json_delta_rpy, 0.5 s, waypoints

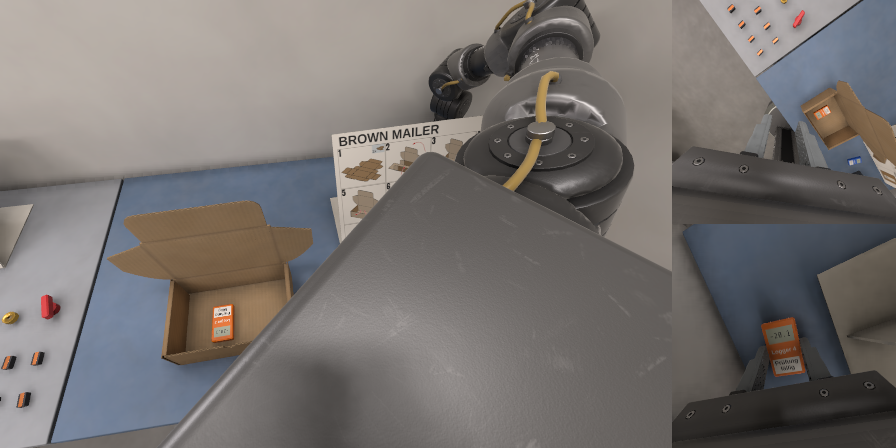R 264 -773 840, -11 -18 -98, -63 78 -8, 43. L 498 161 1213, 0 0 -100, 1 -100 0, 34. Base. Head -52 57. Camera 93 -54 1526, 34 -42 -84, -78 -62 0

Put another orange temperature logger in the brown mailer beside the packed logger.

{"right": {"position": {"x": 5.1, "y": 13.9, "z": 51.0}, "rotation": {"roll": 0.0, "pitch": -0.2, "yaw": 0.0}, "grip": 0.34}, "left": {"position": {"x": 0.1, "y": -0.3, "z": 0.1}}}
